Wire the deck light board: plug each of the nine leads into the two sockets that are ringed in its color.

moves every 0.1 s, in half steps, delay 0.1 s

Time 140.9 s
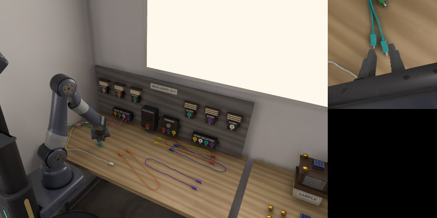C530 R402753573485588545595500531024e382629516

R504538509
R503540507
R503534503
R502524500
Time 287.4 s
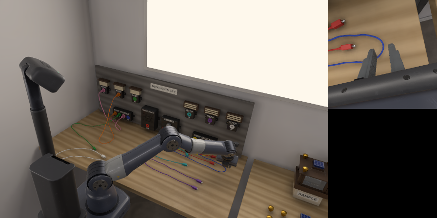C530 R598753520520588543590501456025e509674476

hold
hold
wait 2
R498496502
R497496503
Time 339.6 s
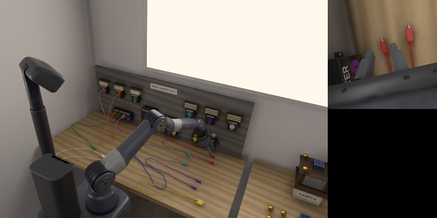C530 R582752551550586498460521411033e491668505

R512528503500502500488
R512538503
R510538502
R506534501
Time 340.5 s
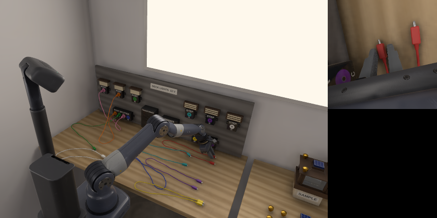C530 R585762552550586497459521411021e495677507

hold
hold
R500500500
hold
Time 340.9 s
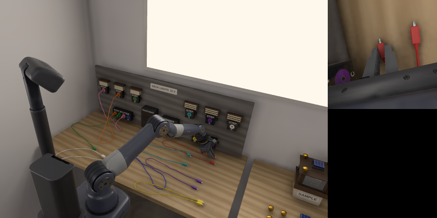C530 R585763553550586497459520411012e495677507

hold
R496484499
R491454502500496500500
R466434513498482500500
R428436529496460501500
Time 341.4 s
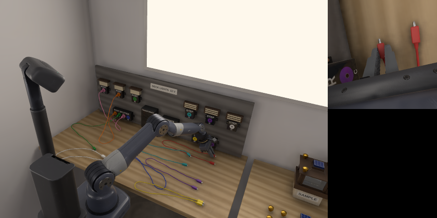C530 R583757553550586498462520410012e492670506

R400450543493446503500
R387464549491440502500
R380476551490434500500
R381482549490434500500
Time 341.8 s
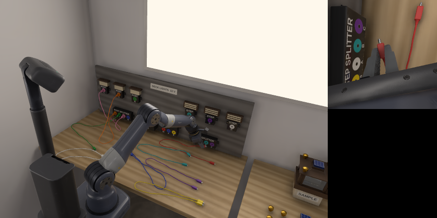C530 R561747563547587514501515401012e478654504

R379486549490434500500
R379486549490434498500
R379486549493434496500
R377486548493434496500
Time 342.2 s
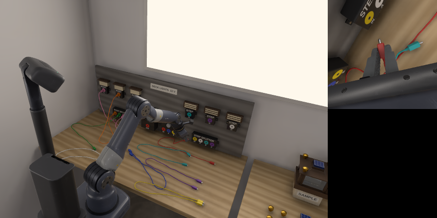C530 R535744574538588529549507413012e466645503

R381486549493434494500
R390484551495438495500
R421486552497452495500
R466494552498472498500
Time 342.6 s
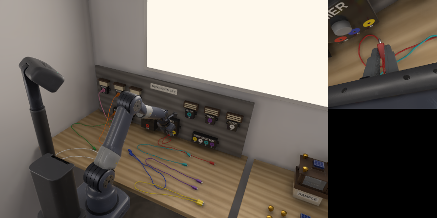C530 R511741585525588540583501445012e458642503

R497500540498488500500
R502500519500496500500
hold
hold
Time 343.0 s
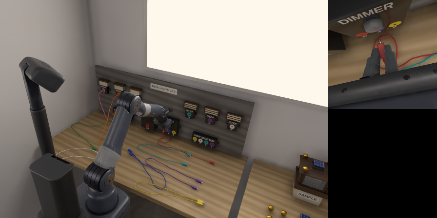C530 R509741592522588541588500453012e459644506

hold
hold
R486514509
R471530520
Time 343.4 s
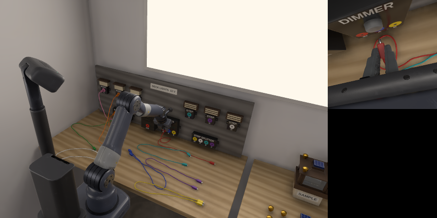C530 R508742592522588542588500453012e459645507

R467538528
R471534530
R482524527
R493512523
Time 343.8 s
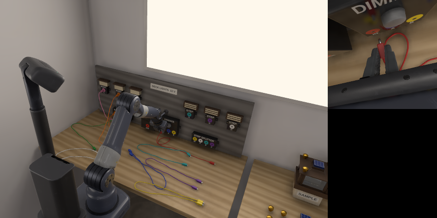C530 R502750599523588541588500452012e458649513

R504502519
R509500516
R511498517
R511498517
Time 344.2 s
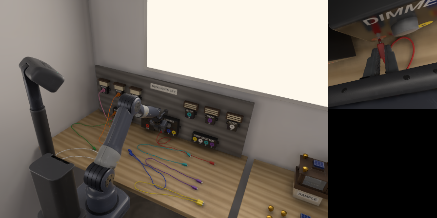C530 R503750603522589541588500452012e459652516

R513498523
R516500530
R513502523
hold
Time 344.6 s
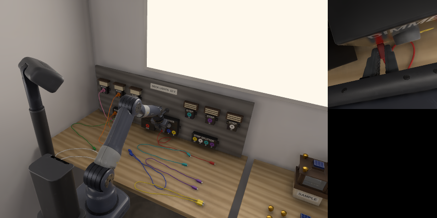C530 R504750605522589539588500452012e459654518

hold
R505500505
R499498496
R499498494
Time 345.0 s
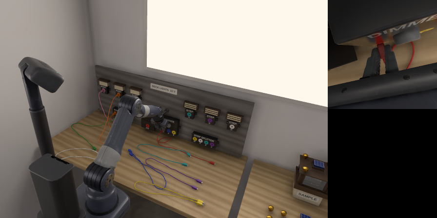C530 R504750605522589541588500452012e459653517

hold
R499496496
hold
R499496496500500500510
R499496496500500500509
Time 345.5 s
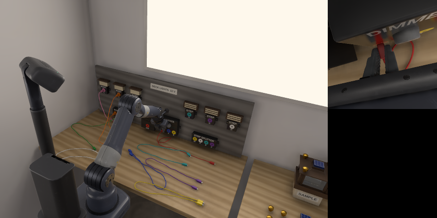C530 R504750605522588541588500453012e459653517

hold
hold
R499496496500500500507
R491474484
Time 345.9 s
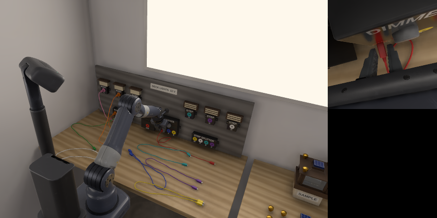C530 R504749604522588541588500453024e459652516

R487452464500502500506
R500450436500514500500
R523464415500528500500
R562488415500544500500
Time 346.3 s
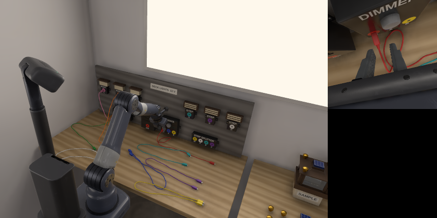C530 R504740592527588539583500443030e455643506

R595508421500558502500
R609516426500562502500
R611514424500564500503
R611512424500564500500
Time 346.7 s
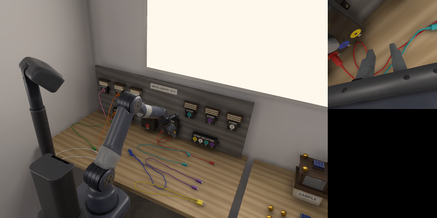C530 R526743575540588523549500413031e462644504

R609512426500564500500
R607512425500564498500
R605514425500562498500
R605516423500562500500
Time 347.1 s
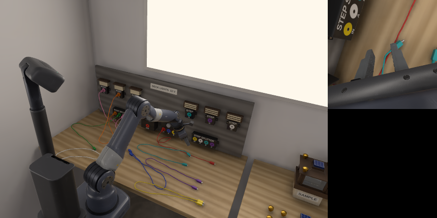C530 R550746559547588502503501400033e473651504

R603518424500562500500
R598520427500560500500
R588522436498556500500
R567518447498544500500
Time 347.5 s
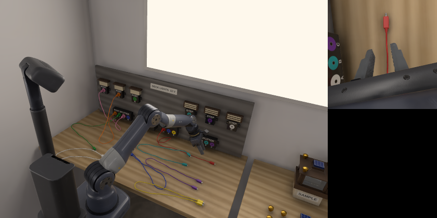C530 R571750543542589481459500409033e487664505

R545512463500530498500
R523504480500516498500
hold
hold
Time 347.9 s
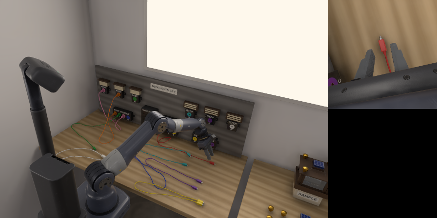C530 R578752539539588475446500416033e492670505

R498498500
hold
R503506497500498500496
R510520494
R512534492500498500497
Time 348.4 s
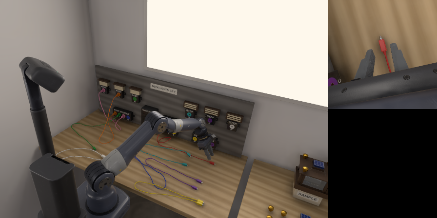C530 R578754538540588475447500415029e493672505

R512540492
R508538493
R503528497
R500516498
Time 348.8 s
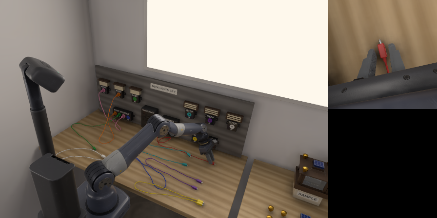C530 R581762537540588475447500415026e496676506

hold
hold
R500502498500500500474
hold
hold
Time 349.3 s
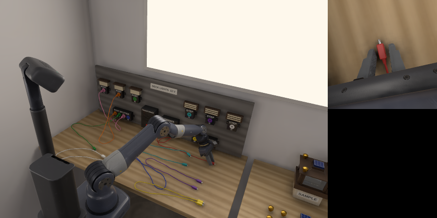C530 R580763537539588475447499415022e496677506

R500500500502500498500
hold
hold
R496484501500498500500
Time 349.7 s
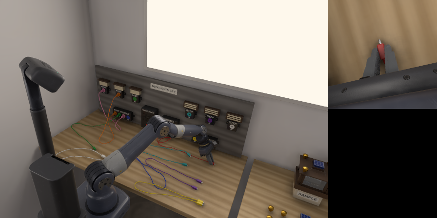C530 R581763537540588475447500415012e496676506

R490452506500496500500
R467432519500484500500
R430434540500468500500
R402448554500456500500
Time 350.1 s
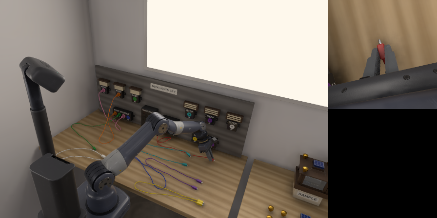C530 R575754540542588479455500410012e488665505

R388462561500450500500
R385476565500448500500
R383484566500448500500
R381490566500448502500
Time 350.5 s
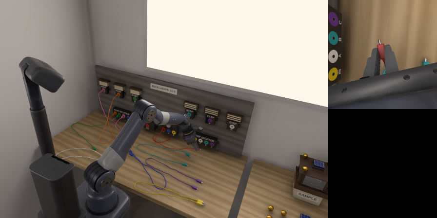C530 R551746554547588496492500400012e472650504

R381492564500448502500
R381492566500446500500
R381492566500446500500
R379492565502446502500
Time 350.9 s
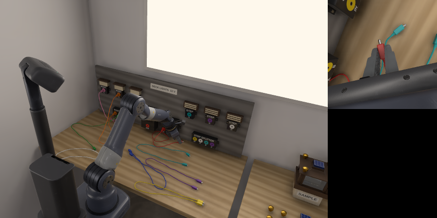C530 R525745569545588515532499405012e459643504

R379492563502448502500
R379492563500448500500
R377490565500446500500
R381488566500448502500
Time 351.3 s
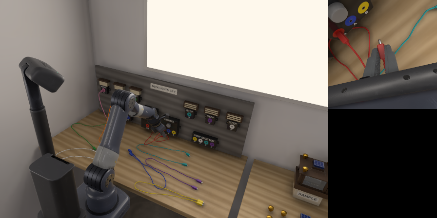C530 R499743583536588531567499425012e449639504

R390486564500450502500
R419490562502460500500
R467496558502478500500
R496500544500490502500
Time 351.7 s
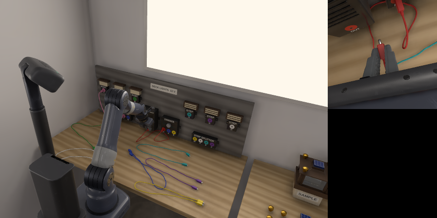C530 R478741597524588541587500451012e445641508

R504500519
R503498503
hold
hold
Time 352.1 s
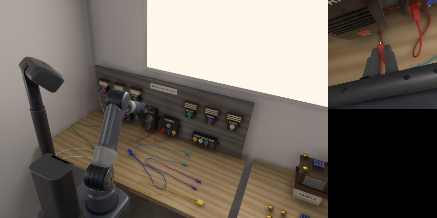C530 R479741601522588541588500453012e445643510

hold
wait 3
R488514508
R476530517
R472536526
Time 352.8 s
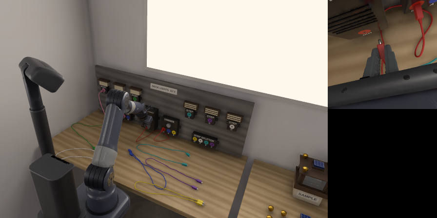C530 R476745603522589541588500453012e445644513

R477530530
R488522528
R499512522
R506504520502500500500
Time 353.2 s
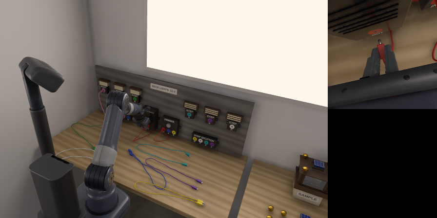C530 R473750609522589541588500453012e444649519

R508498518
R511498517
R511498517
R514498520
